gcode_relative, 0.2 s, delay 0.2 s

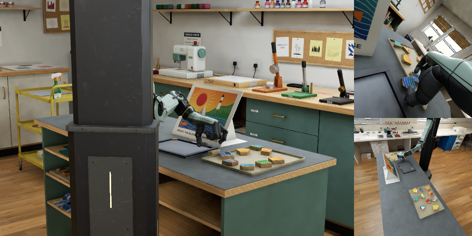R 582 -282 44, -22 -25 -94, -12 -95 28, 29, tips 22 23 129, 22 90 131, 8 52 90, -13 48 80. Base. Camera -1591 -321 599, 98 9 -20, 9 -100 0

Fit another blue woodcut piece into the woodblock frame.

G91 G1 X-2.7 Y-2.2 Z-9.7 A0.0 B0.0 C0.0 S29.0
